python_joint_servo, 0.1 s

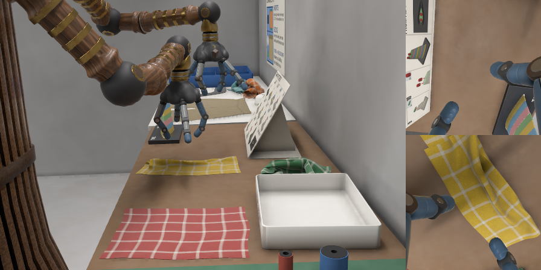R joints -17 36 -61 85 32 -102 67, 434 279 134, -1 0 -100, 98 22 -1, 76, tips 0 -48 179, 146 0 157, 0 48 179, -145 0 159. L joints 89 62 -95 110 62 -95 77, 532 521 239, 0 0 -100, -57 -82 0, 70, tips 0 45 179, 146 0 157, 0 -45 179, -146 0 158. Torso joints 538. Base. Camera 589 -1220 522, -6 97 -26, 100 5 -4
right.servo_j([-0.296, 0.629, -1.060, 1.477, 0.557, -1.783, 1.172])
right.gripper.move(0.076)
right.move_thumb(0.000, -0.048, 0.179)
right.move_index(0.146, 0.000, 0.157)
right.move_middle(0.000, 0.048, 0.179)
right.move_ring(-0.145, 0.000, 0.159)
left.servo_j([1.546, 1.089, -1.651, 1.925, 1.091, -1.664, 1.339])
left.gripper.move(0.070)
left.move_thumb(0.000, 0.045, 0.179)
left.move_index(0.146, 0.000, 0.157)
left.move_middle(0.000, -0.045, 0.179)
left.move_ring(-0.146, 0.000, 0.158)
torso.move(0.538)
base.move(0.000, 0.000, 0.000)

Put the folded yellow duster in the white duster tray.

right.servo_j([-0.331, 0.634, -1.021, 1.440, 0.541, -1.764, 1.266])
right.move_index(0.145, 0.000, 0.157)
right.move_ring(-0.146, 0.000, 0.158)
left.servo_j([1.547, 1.095, -1.641, 1.922, 1.098, -1.669, 1.332])
left.move_thumb(0.000, 0.044, 0.179)
